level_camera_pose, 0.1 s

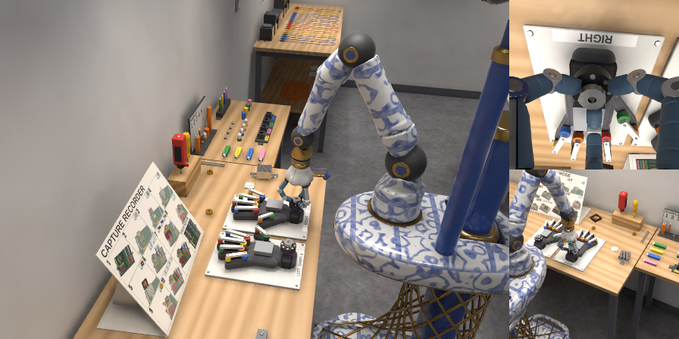R 167 929 1263, 0 100 1, -59 0 -81, 31, tips 0 -23 133, 21 12 133, -20 12 132. Base. Camera 1013, 1 54 84, 100 -3 0
R542732566500600501441500419031t500500500i500500500m500500500 B500500500

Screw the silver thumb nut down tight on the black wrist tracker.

R541732566500600500484500401031m500500499
